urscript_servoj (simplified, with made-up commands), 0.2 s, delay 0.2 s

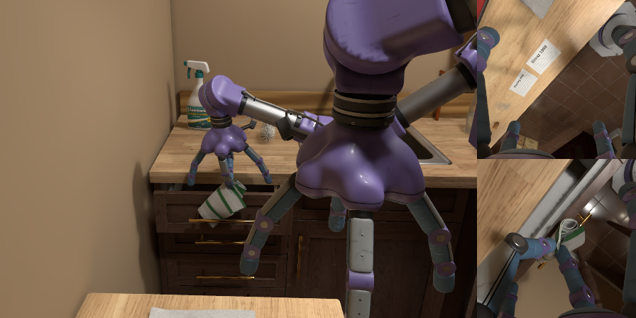R joints 46 1 63 58 -152 -31, 692 -294 914, -9 -10 -99, -2 100 -10, 0, tips 0 -14 177, 115 0 177, 3 6 180, -116 0 177. L joints -5 133 120 -75 77 -88, 444 406 1149, 0 0 -100, 0 -100 0, 195, tips 0 110 179, 110 0 179, 0 -110 179, -110 0 179. Camera 510 821 1456, 13 -91 -39, -99 -14 0
right: servoj([0.7972, 0.0175, 1.1065, 1.0088, -2.6482, -0.5325])
right: rq_move(255)
right: set_thumb([0.000, -0.014, 0.177])
right: set_index([0.115, 0.000, 0.177])
right: set_middle([0.003, 0.006, 0.180])
right: set_ring([-0.116, 0.000, 0.177])
left: servoj([-0.0944, 2.3174, 2.0991, -1.3147, 1.3393, -1.5274])
left: rq_move(0)
left: set_thumb([0.000, 0.110, 0.179])
left: set_index([0.110, 0.000, 0.179])
left: set_middle([0.000, -0.110, 0.179])
left: set_ring([-0.110, 0.000, 0.179])

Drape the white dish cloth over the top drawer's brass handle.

right: servoj([0.7709, 0.0031, 1.1397, 1.1334, -2.7943, -0.4170])
right: set_thumb([0.000, 0.011, 0.160])
right: set_index([0.116, 0.000, 0.177])
right: set_middle([0.000, -0.036, 0.146])
right: set_ring([-0.115, 0.000, 0.177])
